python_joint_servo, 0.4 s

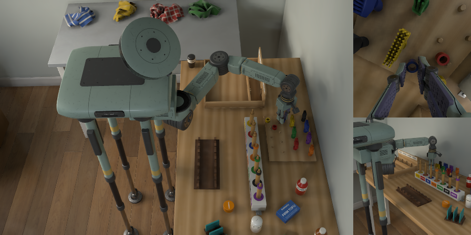R joints -61 97 86 96 83 94 25, 742 117 43, 0 0 -100, -87 -49 0, 21. Torso joints 616. Base. Camera 363 -1213 1680, -8 63 -77, 100 3 -7
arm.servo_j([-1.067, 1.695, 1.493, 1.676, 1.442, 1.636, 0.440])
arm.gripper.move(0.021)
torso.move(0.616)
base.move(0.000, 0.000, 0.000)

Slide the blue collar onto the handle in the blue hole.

arm.servo_j([-1.057, 1.784, 1.397, 1.633, 1.348, 1.726, 0.517])
arm.gripper.move(0.012)
